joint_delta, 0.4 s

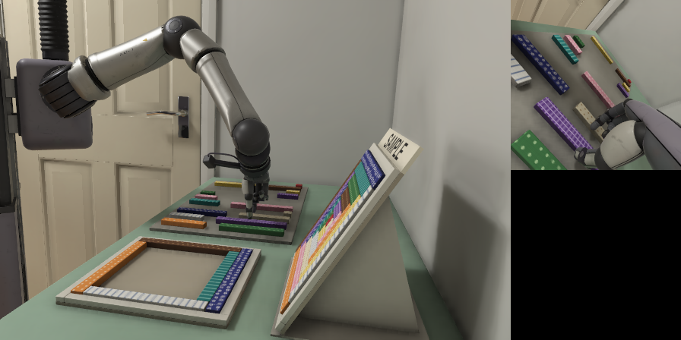R joints 123 21 -46 90 -107 71 35, 415 -403 42, 0 0 -100, 62 78 0, 18, tips 13 18 105, 13 61 105, 5 36 62, -8 34 55. Torso joints 719. Base. Camera 18 -1165 302, 46 87 -19, 89 -46 3

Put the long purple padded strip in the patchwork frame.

R473516519492513485481494t500505500i500496500m500500500r500500500 B500500500
